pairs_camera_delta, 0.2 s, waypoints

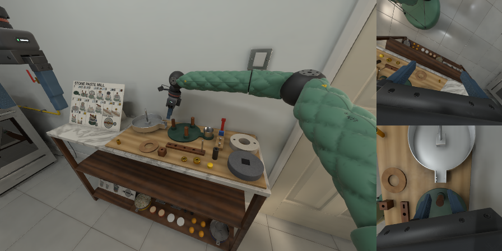R -112 -63 750, -28 81 51, 10 -51 86, 40. L -322 -47 259, 0 86 51, -100 -3 5, 110. Camera 447, 0 -86 -51

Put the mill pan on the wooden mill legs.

R: position x=-44 y=-21 z=+4 rotation rx=+0.1 ry=+1.7 rz=+3.9 grip=+2 | L: position x=-1 y=+0 z=+1
